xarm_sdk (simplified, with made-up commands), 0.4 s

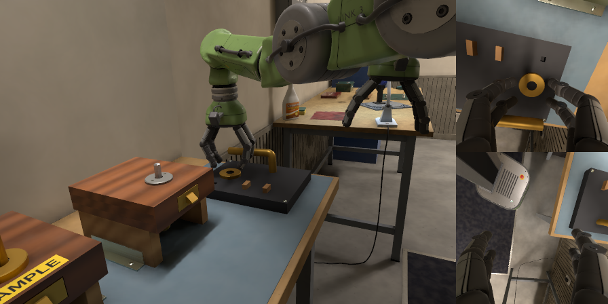R 344 -183 989, 3 12 -99, 88 47 8, 126, tips 18 -74 147, 18 74 147, -18 74 147, -18 -74 147. L 618 20 903, -1 0 -100, 90 45 -1, 50, tips 18 33 146, 18 -33 146, -18 -33 146, -18 33 146. Base. Camera 112 502 1157, 69 -65 -31, -70 -71 -6
right.set_servo_cartesian([344.2, -183.0, 988.9, 175.1, -5.0, 118.6])
right.set_gripper_position(850)
right.move_thumb(18.4, -73.8, 146.7)
right.move_index(18.4, 73.7, 146.7)
right.move_middle(-18.4, 73.7, 146.7)
right.move_ring(-18.4, -73.7, 146.7)
left.set_servo_cartesian([618.3, 20.4, 903.2, -179.7, -0.1, 116.5])
left.set_gripper_position(335)
left.move_thumb(18.4, 33.1, 146.1)
left.move_index(18.4, -32.5, 146.2)
left.move_middle(-18.4, -32.7, 146.3)
left.move_ring(-18.4, 32.6, 146.3)
base.move(0.0, 0.0, 0.0)

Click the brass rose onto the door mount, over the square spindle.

right.set_servo_cartesian([344.3, -182.9, 988.9, 175.2, -5.0, 118.6])
left.set_servo_cartesian([618.8, 20.9, 879.1, -180.0, 0.1, 116.5])
left.move_thumb(18.4, 33.2, 146.1)
left.move_index(18.4, -32.6, 146.2)
left.move_middle(-18.4, -32.8, 146.2)
left.move_ring(-18.4, 32.7, 146.3)
base.move(0.1, 0.0, 0.0)
